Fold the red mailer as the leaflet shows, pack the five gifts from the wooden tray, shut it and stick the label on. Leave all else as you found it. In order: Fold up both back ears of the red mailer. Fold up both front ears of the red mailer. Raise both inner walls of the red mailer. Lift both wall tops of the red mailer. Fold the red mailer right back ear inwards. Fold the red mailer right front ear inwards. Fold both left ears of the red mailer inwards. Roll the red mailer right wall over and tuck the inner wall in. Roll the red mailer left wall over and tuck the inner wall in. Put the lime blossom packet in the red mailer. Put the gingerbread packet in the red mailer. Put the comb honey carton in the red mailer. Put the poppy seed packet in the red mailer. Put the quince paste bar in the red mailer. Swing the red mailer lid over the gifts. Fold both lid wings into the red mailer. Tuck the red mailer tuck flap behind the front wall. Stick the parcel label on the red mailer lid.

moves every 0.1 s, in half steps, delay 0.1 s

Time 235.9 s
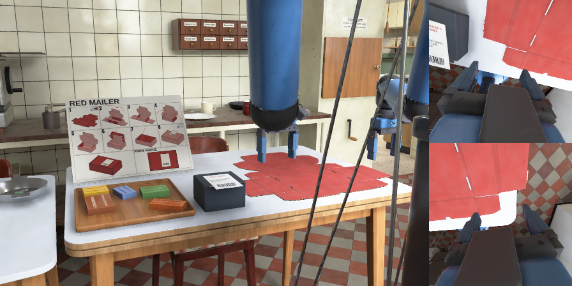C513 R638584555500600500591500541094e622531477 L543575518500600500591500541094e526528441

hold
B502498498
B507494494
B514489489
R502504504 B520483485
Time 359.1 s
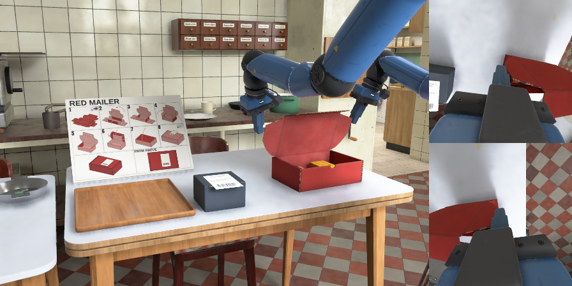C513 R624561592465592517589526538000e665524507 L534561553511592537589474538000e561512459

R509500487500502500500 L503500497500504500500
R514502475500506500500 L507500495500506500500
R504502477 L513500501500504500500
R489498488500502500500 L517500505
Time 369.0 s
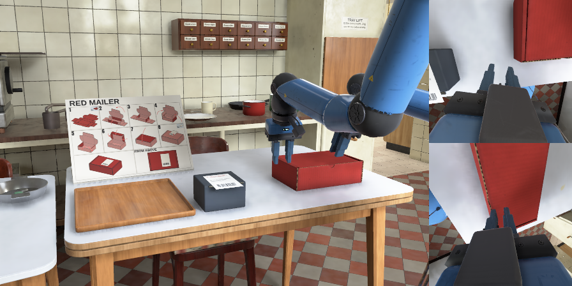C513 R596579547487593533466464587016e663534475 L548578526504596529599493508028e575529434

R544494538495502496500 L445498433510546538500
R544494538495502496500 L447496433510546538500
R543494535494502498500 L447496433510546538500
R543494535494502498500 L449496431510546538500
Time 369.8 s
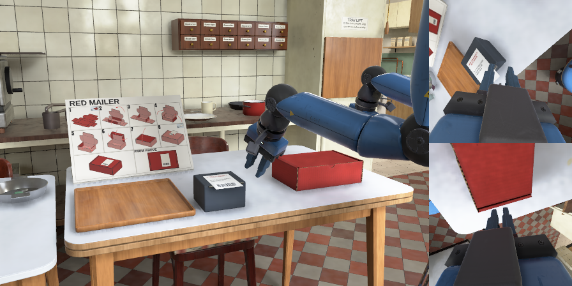C513 R617575564490596525468473591013e664533482 L523576494480583552564551442028e586536405

R545494537495502496500 L452500439512544537500
R543494535494502498500 L458516457519538536500
R540494533494502498500 L464534477528530535500
R533494529497502497500 L476542497532516528500
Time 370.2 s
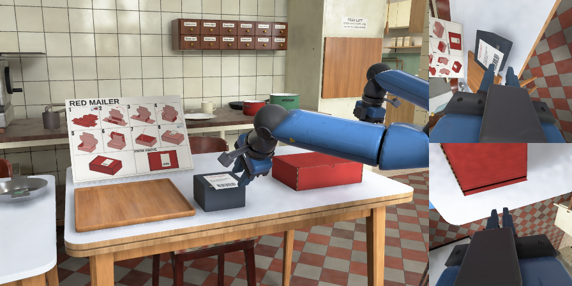C513 R627574572492597521469478592013e664531488 L513578483478568570527573437028e592535399

R526496522498502499500 L487542512528504517500
R514498512 L494528510516500509500
hold
hold
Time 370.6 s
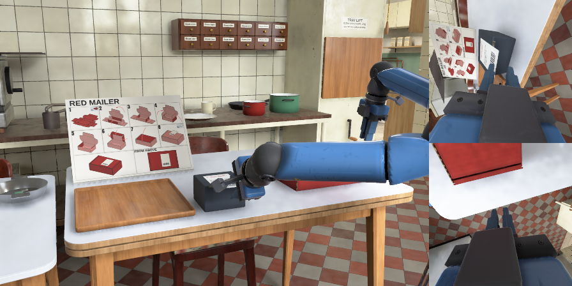C513 R631573576493598520470479593013e665530492 L509585484474553581516585449028e593535400

L503500500
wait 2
R501500498
hold
R501498498
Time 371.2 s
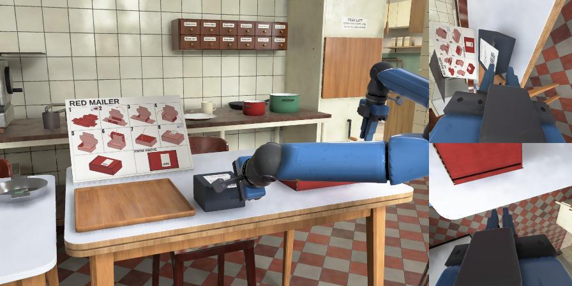C513 R631573576493598520470479593013e665530491 L510586484474553581516585449028e593535400

hold
hold
hold
L493502520
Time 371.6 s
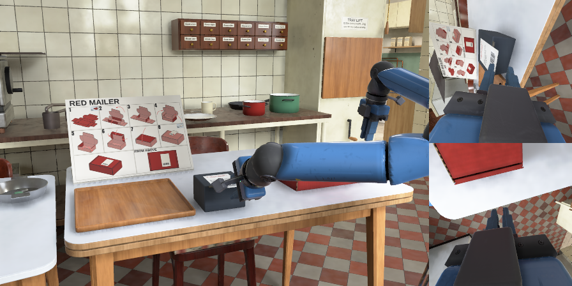C513 R632573576493598520470479593013e665530491 L510585484474553581516585449028e593535400

L487502539
L486500541
L488498532
L491488519
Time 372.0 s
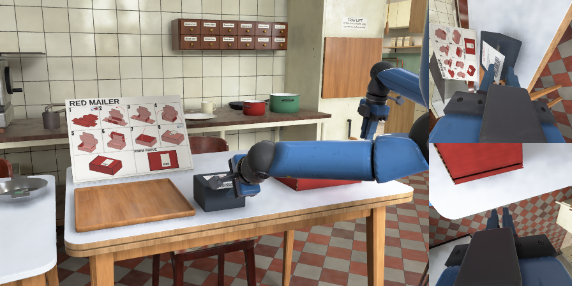C513 R631573576493598520470479593013e665530491 L507586492474553581516585449028e589536402

L499480507
L500484500
L501494498
hold
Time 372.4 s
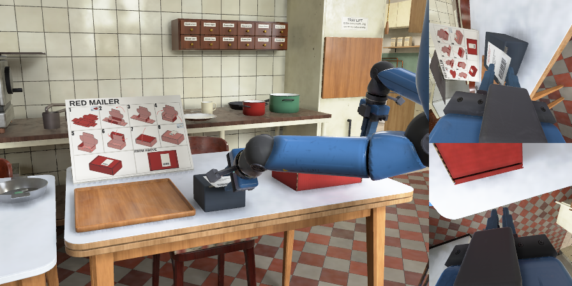C513 R632573576493598520470479593013e665530491 L507583493474553581516585449028e587536403

hold
L500500500501500498472
hold
hold
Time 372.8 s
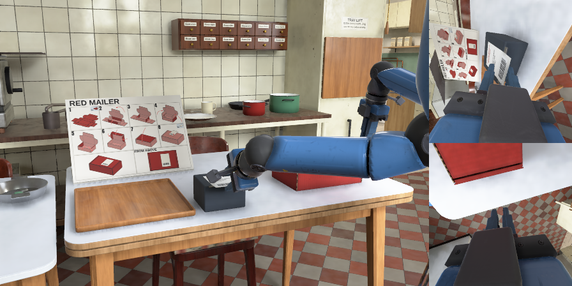C513 R631573576493598520470479593013e665530491 L507583493475553581516585450028e587536403

hold
hold
hold
hold
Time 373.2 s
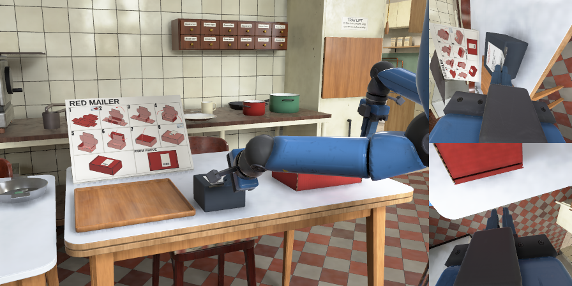C513 R632573576493598520470479593013e665530491 L507583493475553581516585450001e587536403

hold
L500500497
L500490497
L501474496497500500500
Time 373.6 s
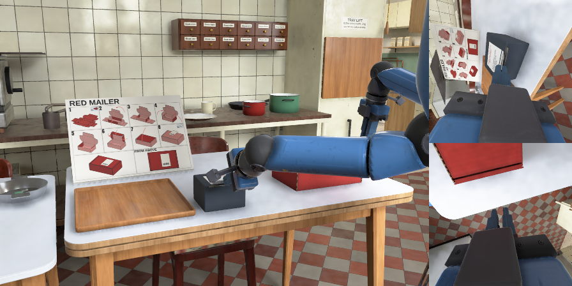C513 R632573576493598520470479593013e665530491 L507582494475553581516585450000e587536403

L502460491493498499500
L504446493490498496500
L514430502488500495500
L526424515488502495500
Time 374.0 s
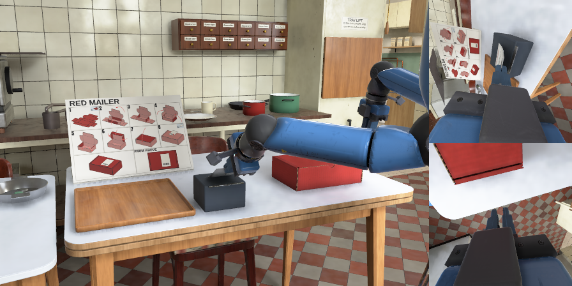C513 R631573576493598520470479593013e665530491 L508572492475558578518582445000e588536402

L549448538
L569476558
L578492566502500501500
L579494567
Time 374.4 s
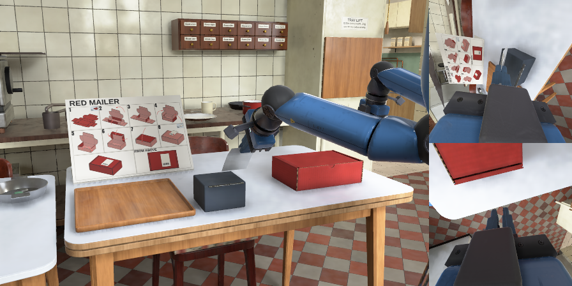C513 R631573576493598520470479593013e665530491 L520563502476561575519579442000e589536401

L581494566
L581496566503500500500
L581500566
L581500563
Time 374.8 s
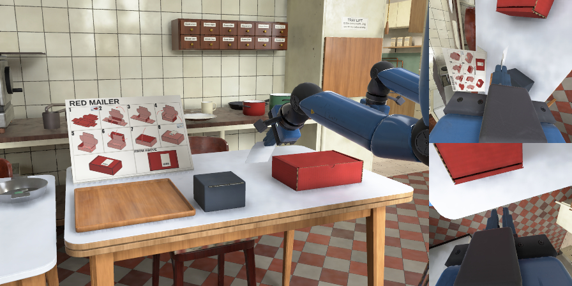C513 R632573576493598520470479593013e665530491 L536562514475560576518580443000e588536400

L581500563
L582502564503500500500
L582502564
L581502563
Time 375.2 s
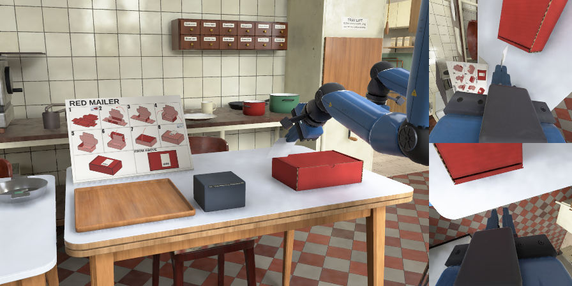C513 R631573576493598520470479593013e665530491 L556562530475559577518581444000e586536406

L581502563
L581502563503502500500
L581502563
L579502562
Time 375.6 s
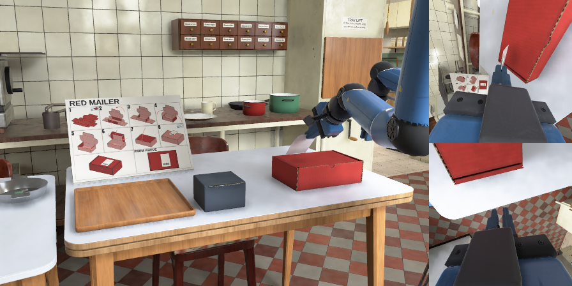C513 R631573576493598520470479593013e665530491 L575563544475558577518581445000e587535418

L569500552500500500500
L552500541
L540500530
L528500522
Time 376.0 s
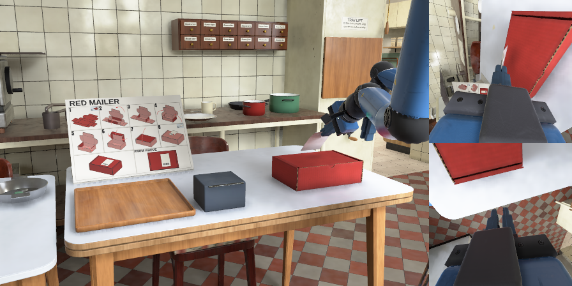C513 R632573576493598520470479593013e665530491 L589563555474558577518581445000e591532430

L516500512
hold
hold
hold
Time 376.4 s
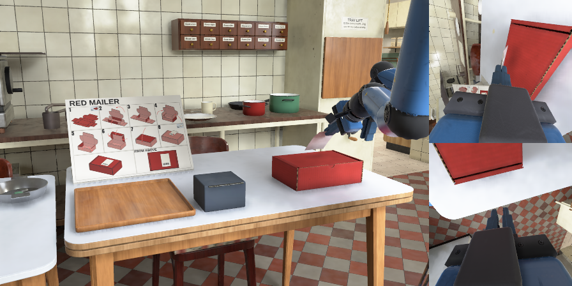C513 R632573576493598520470479593013e665530491 L592563557475558577518581445000e592530433

R482498505496500499500 L498518499
R463498512491500498500 L498536496502500501500
R442498518490500496500 L500540494
R426500518488500495500 L502536494
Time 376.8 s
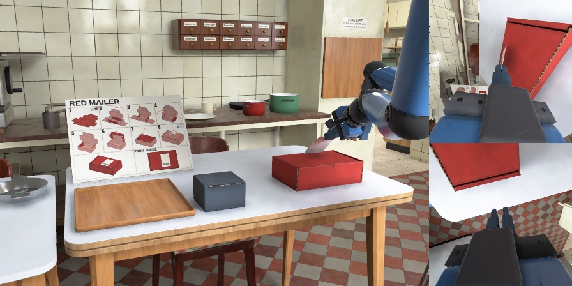C513 R628573577494598517470482594013e662529495 L592567557475558578518582445000e592531433

R414500507488500495500 L504532490
R407500493491500498500 L503528484
R404502479493500499500 L506524484
R403508471491500498500 L505524486
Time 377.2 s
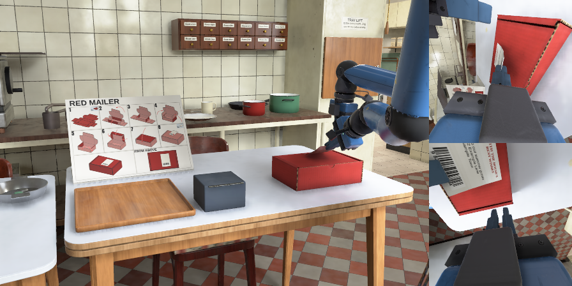C513 R606574579498600508469492595013e651521505 L592575555474557578518582445000e592531431

R411518467 L502522491
R426526469496500499500 L501522496
R455532479 L501514498
R480536490497500500500
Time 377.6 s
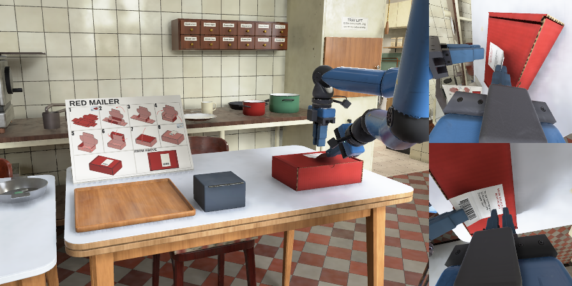C513 R588578572499600503469497595013e640514508 L593581553475557578518582445000e592531430

R495540496
R501536498
R501522498
hold
